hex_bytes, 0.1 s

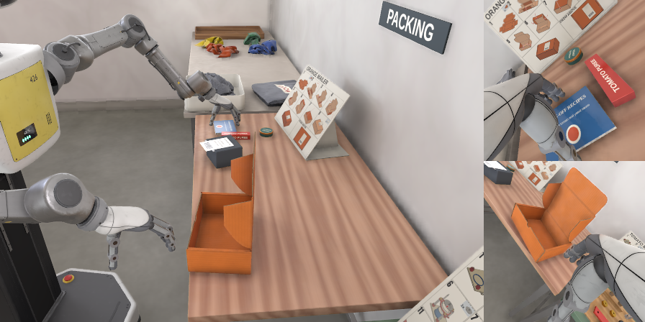R -216 584 605, 8 100 4, 88 -9 48, 104, tips 9 -10 133, 25 113 135, 7 113 136, -12 113 132. L -74 731 1591, 0 100 5, -99 1 -15, 104, tips 9 10 133, 25 -113 135, 6 -113 135, -11 -113 132. Base. Camera 756, 0 51 86, 100 -1 0

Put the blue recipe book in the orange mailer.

8008008008008008000008008008008008008008008008008008008008057FE822800800800000800800800800800800800800800800800800800800800
